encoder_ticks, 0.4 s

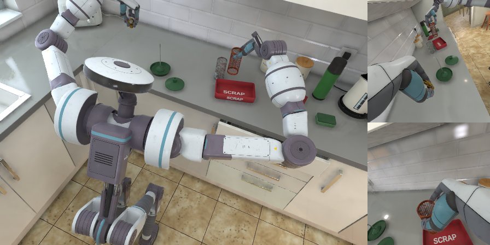R joints 0 96 61 111 -75 57 -124, 680 -388 1181, 15 67 -73, 97 -22 0, 35, tips 21 20 153, 21 95 155, 9 56 79. L joints 131 47 -64 79 117 -95 -33, 765 242 1164, -11 -3 -99, -22 98 0, 2, tips 22 -43 153, 24 -75 155, 9 -56 78. Torso joints 298. Camera -503 -380 1958, 63 13 -76, 27 -96 6
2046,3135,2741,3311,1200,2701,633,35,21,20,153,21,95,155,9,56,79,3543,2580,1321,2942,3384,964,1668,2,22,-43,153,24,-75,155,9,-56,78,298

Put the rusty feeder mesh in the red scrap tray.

2028,3075,2702,3317,1184,2674,569,20,22,38,150,23,76,152,9,55,80,3543,2580,1321,2942,3384,963,1667,0,24,-60,148,27,-57,149,9,-56,78,298
